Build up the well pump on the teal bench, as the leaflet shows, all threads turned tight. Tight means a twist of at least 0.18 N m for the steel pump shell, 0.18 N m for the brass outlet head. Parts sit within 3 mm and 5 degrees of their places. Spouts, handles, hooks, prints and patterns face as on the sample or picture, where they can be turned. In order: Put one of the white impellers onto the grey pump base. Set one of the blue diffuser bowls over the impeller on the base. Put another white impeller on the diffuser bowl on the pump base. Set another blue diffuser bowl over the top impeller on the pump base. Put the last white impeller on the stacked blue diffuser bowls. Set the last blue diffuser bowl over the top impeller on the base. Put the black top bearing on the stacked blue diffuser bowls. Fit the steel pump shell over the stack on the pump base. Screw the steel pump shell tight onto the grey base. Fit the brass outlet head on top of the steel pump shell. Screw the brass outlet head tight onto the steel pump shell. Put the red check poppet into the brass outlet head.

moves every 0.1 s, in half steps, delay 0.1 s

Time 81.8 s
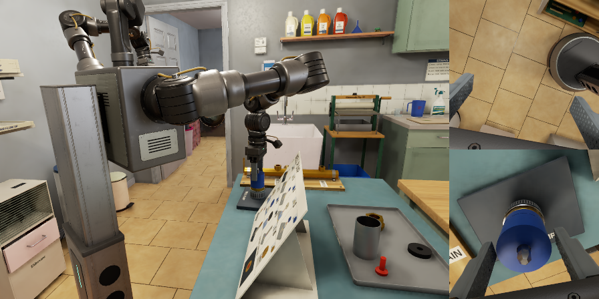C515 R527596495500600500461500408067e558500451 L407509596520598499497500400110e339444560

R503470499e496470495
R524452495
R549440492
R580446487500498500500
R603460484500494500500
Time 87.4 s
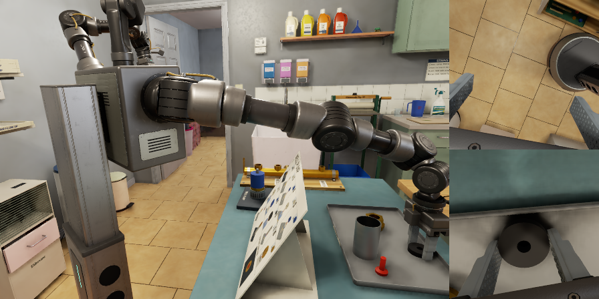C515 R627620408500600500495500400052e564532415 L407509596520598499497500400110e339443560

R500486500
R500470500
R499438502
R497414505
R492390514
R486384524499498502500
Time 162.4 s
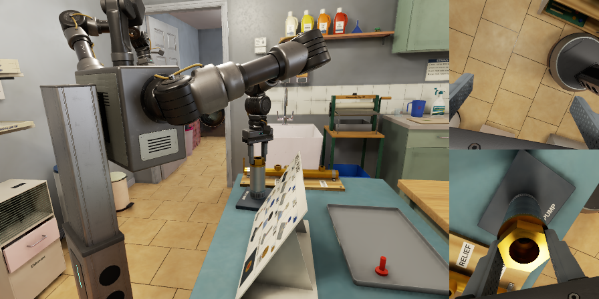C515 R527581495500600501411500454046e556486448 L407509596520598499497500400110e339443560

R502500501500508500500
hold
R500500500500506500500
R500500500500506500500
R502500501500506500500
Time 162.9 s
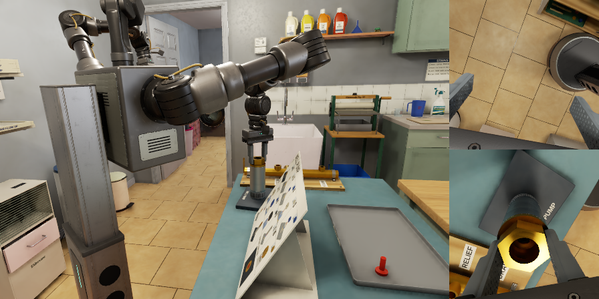C515 R527581495500600501409500458046e556486448 L407509596520598499497500400110e339444560

R500500500500508500500
R500500500500510500500
R502500501500514500500
R500500500500498500500
hold
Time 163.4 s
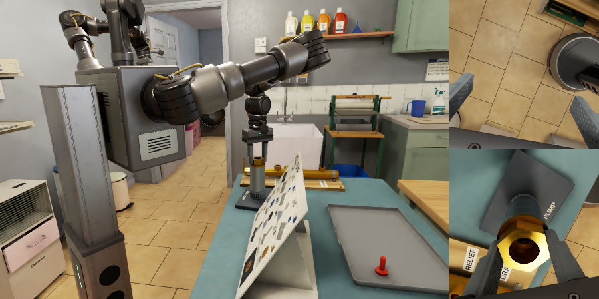C515 R527581495500600501408500462046e557486448 L407509596520598499497500400110e339444560

hold
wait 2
R500500500500504500500
R500500500500508500500
R500500500500510500500
R500500500500506500500
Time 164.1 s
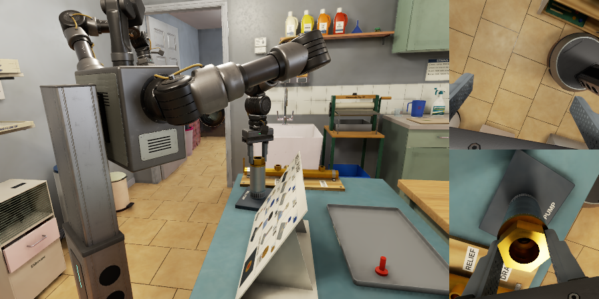C515 R527581495500600501407500462046e557486448 L407509596520598499497500400110e339444560

hold
hold
R500500500500504500517
hold
hold
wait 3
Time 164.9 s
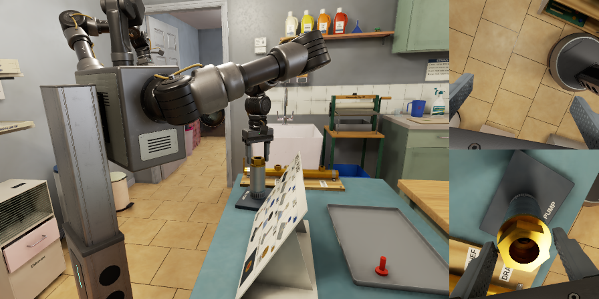C515 R527581495500600501407500464063e557486448 L407509596520598499497500400110e339444560

R501494498
R499482497
R509468496
R527458493498500499500
R558462485
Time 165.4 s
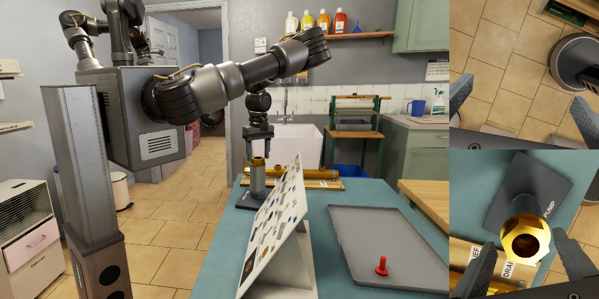C515 R529575494500600500407500464063e556483445 L407509596520598499497500400110e339444560

R586480477
R608498471e517502436
R616508466e515508439
R615510464500500500494e514512445
R611512462e513516452
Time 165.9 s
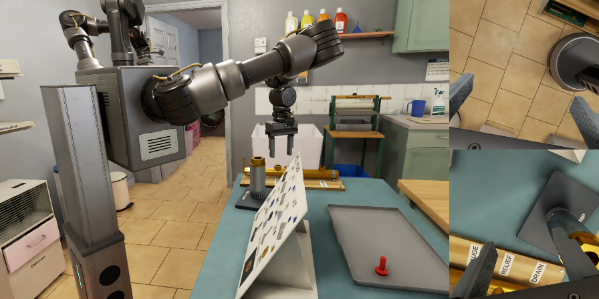C515 R554574488500600500407500464060e560484431 L407509596520598499497500400110e339444560

R606514459500500500492e509514457
R604516455
R603516448501500498494
R599518440
R590522430499500497494
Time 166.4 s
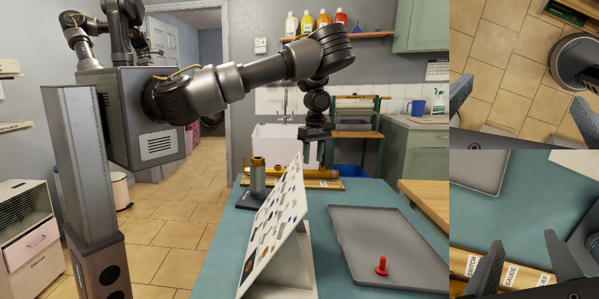C515 R579578476499600500407499464046e562488420 L407509596520598499497500400110e339444560

R584524422e505516456
R571524412499500497493e503514448
R559524405
R545524397500500500494
R533524389
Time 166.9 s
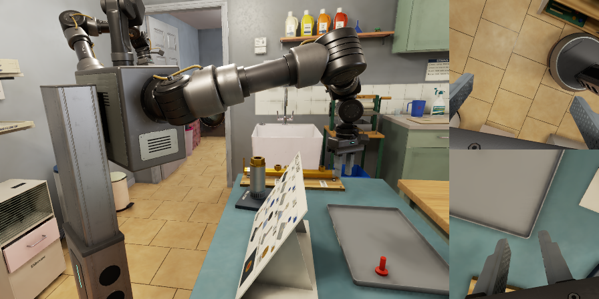C515 R596584454500600500407500464027e563492407 L407509596520598499497500400110e339444560

R519526386500500500494e492534409
R507526387e486538406
R499526385
R490524387
R485526389
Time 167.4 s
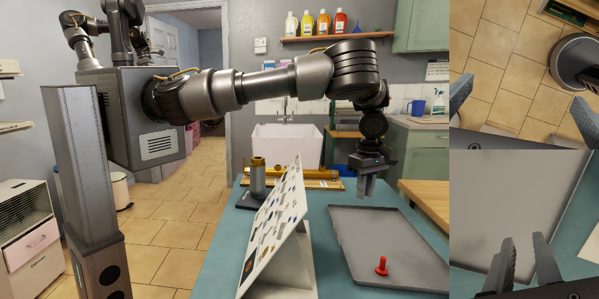C515 R598590426500600500407500464021e559500384 L407509596520598499496500400110e339444560

R481526388
R477528391
R473530389
R474532396
R475532406
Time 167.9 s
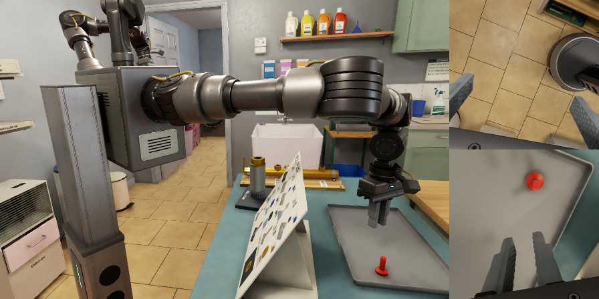C515 R592597399500600500407500464021e548509363 L407509596520598499496500400110e339444560

R480532428
R488528453
R494520478
hold
hold
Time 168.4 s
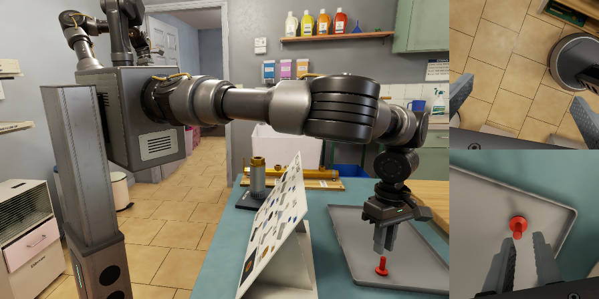C515 R590603388500600500407500464021e543514356 L407509596520598499497500400110e339444560

hold
hold
R505508503
R509518505
R510532506
R510540506
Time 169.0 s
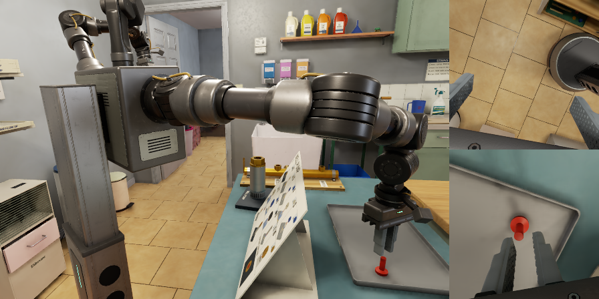C515 R591605389500600500407500464021e545513358 L407509596520598499497500400110e339444560

R507538504
R502530501e505510508 Le498500499
R500516500
R498506499
hold
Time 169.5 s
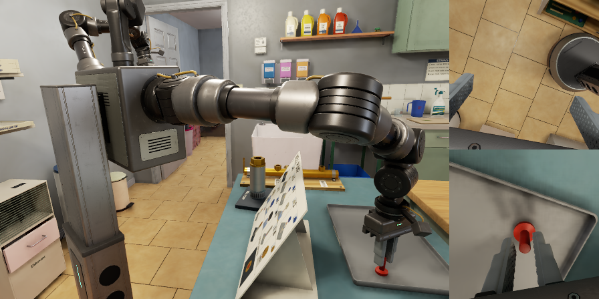C515 R592613390500600500407500464021e547514360 L407509596520598499497500400110e339443560

hold
hold
hold
R500500500500500500488
hold
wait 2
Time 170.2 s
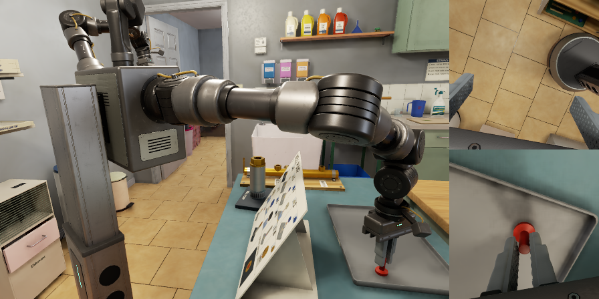C515 R592613390500600500407500464011e547514360 L407509596520598499497500400110e339443560

hold
hold
R500498500500500500497
R500498500500500500497
R500500500500500500497
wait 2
R500486500
R501472503
R503448518
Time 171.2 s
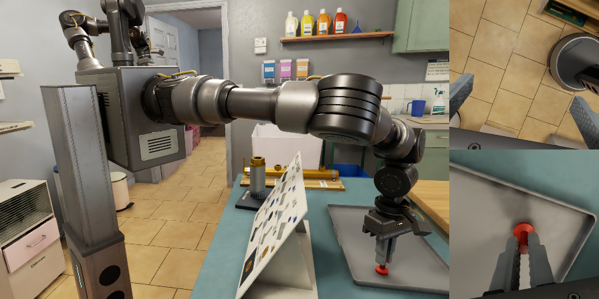C515 R592610390500600500407500464011e546514360 L407509596520598499497500400110e339443560

R504434537
R510430564
R514436585
R517442601500500500500
R517446608
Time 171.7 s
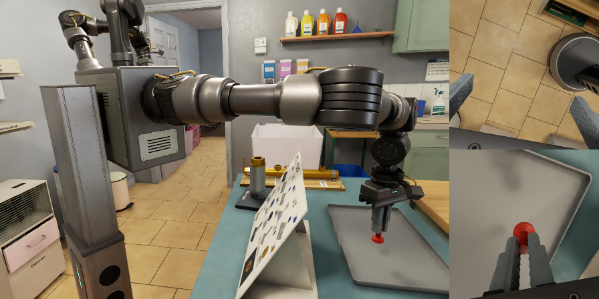C515 R594595406500600500407500464011e551509367 L407509596520598499497500400110e339443560

R513452610
R509456610e535454582
R504456607e530448583
R501454608e526452585
R493456610e520454587
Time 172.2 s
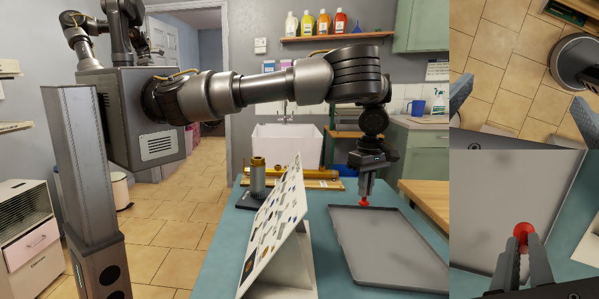C515 R596583433500600500407500464011e560499387 L407509596520598500497500400110e339443560

R486460610e516458586
R478458608e510462581
R467458606e505460578
R454460601e499456572
R442462593e496460565
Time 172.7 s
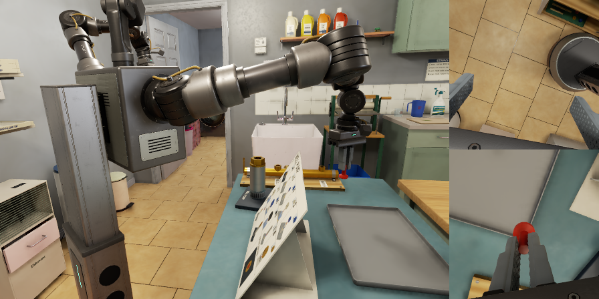C515 R590573459500600500407500464011e562489407 L407509596520598499497500400110e339443560

R430464586e494466557
R422466579e489460554
R413468572e487460548
R405470565e487466546
R399474556e489474542
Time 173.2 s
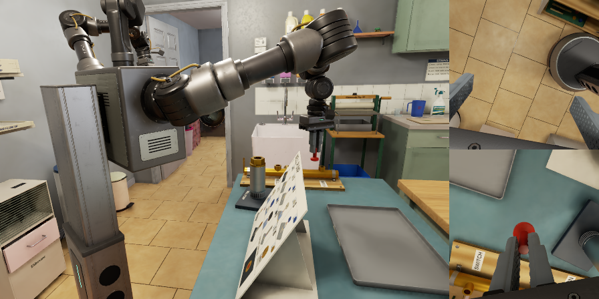C515 R570565478501600500407500464011e559479420 L407509596520598499497500400110e339443560

R397478552e482466545
R393480546e479460548
R391484542e476464551
R390488539
R390496537
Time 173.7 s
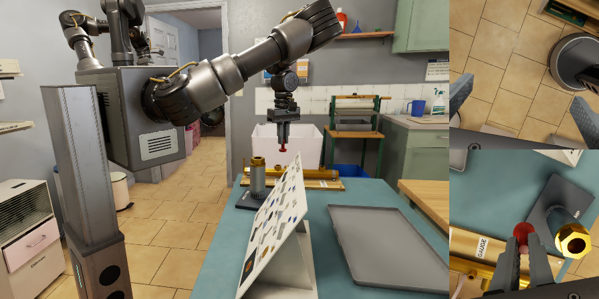C515 R544561490501600500407501464011e555471432 L407509596520598499497500400110e339444560

R399508533
R415522526
R450532514
R480530507
R498520499
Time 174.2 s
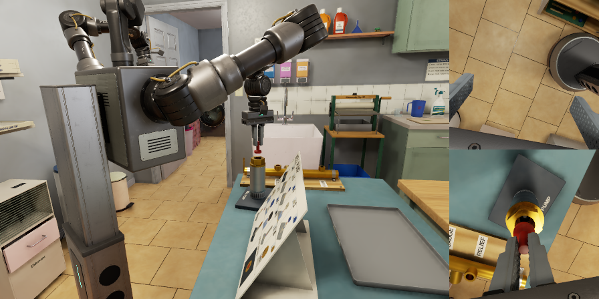C515 R527565495500600500407500464011e552473444 L407509596520598499497500400110e339444560

R503508499
hold
hold
hold
hold
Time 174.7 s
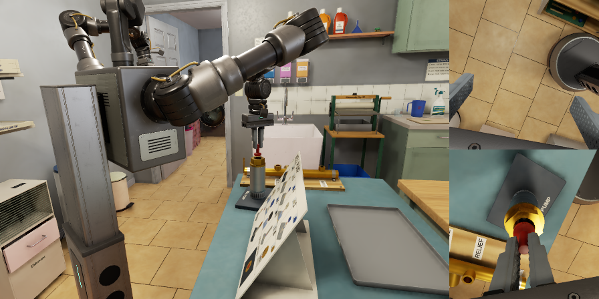C515 R527566495500600500407500464011e553474444 L407509596520598499497500400110e339444560

hold
R501508498
R499514497e499502506
R498520499
R499522502
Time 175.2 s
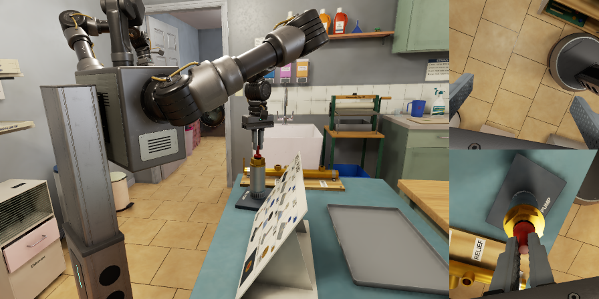C515 R527569495500600500407500464011e553474445 L407509596520598499497500400110e339443560

R500530500
R501532498
R501528498
R500520500
hold
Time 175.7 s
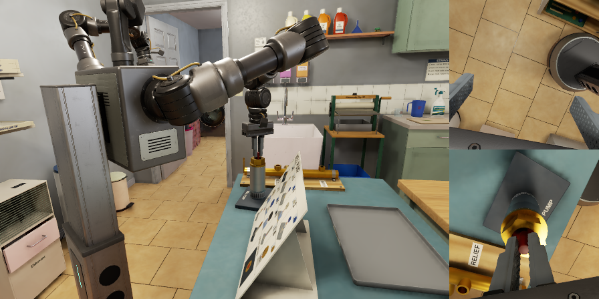C515 R527575495500600500407500464011e554479447 L407509596520598499497500400110e339443560

hold
R500500500
hold
hold
R501500498500500500534
hold
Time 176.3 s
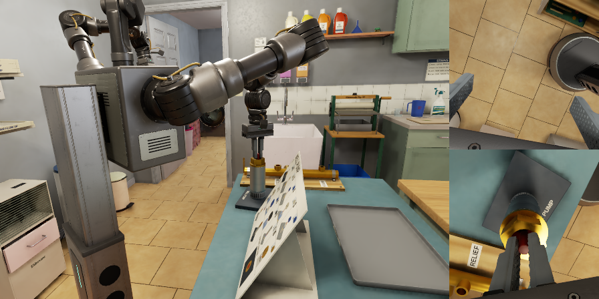C515 R527576495500600500407500464011e554480447 L407509596520598499497500400110e339443560

R500500500
hold
hold
hold
R500494500
R500484500
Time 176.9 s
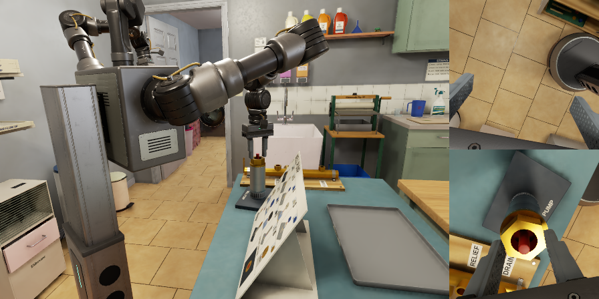C515 R527576495500600500407500464045e554480447 L407509596520598499497500400110e339443560

R498464499
R499440497
R489422487
R476418467e480438460
R462430450
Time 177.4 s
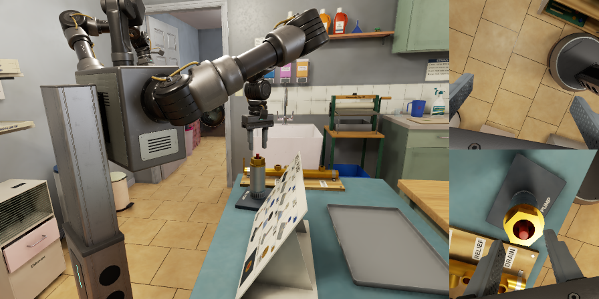C515 R526563494500600500407500464045e552470441 L407509596520598499497500400110e339443560

R455450438
R459470443
R472482458
R486490477
hold
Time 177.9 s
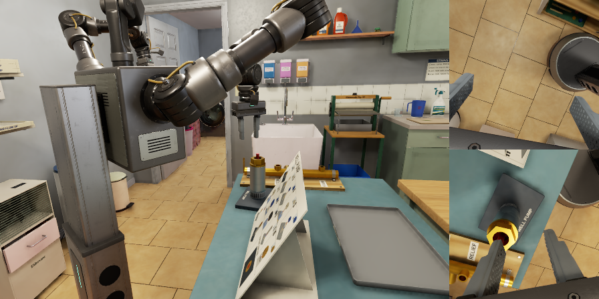C515 R517553481501600501407501464045e550463433 L407509596520598499497500400110e339443560

R498500499
hold
hold
hold
hold
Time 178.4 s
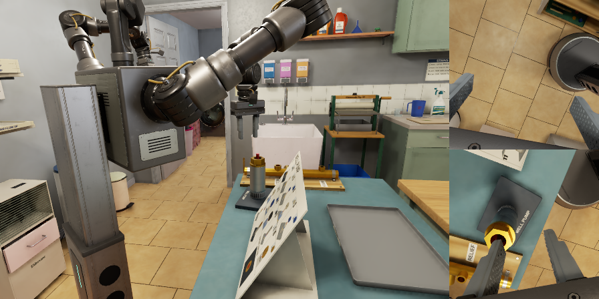C515 R517553481500600500407500464045e550463432 L407509596520598499497500400110e339443560

hold
hold
hold
hold
hold
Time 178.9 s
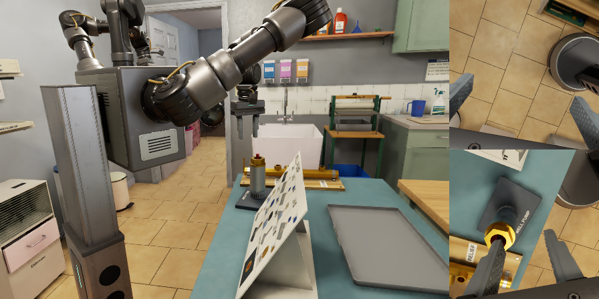C515 R517553481500600500407500464045e550463433 L407509596520598499497500400110e339444560

done
